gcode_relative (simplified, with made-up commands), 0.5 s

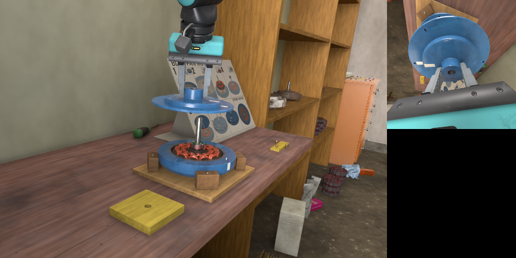R 559 -225 206, 18 -30 -94, 87 50 1, 43. Camera 182 353 297, 52 -81 -26, -83 -55 7

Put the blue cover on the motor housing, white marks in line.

G91 G1 X-7.4 Y-8.5 Z-17.7 A-0.3 B-0.1 C-16.9 S33.0
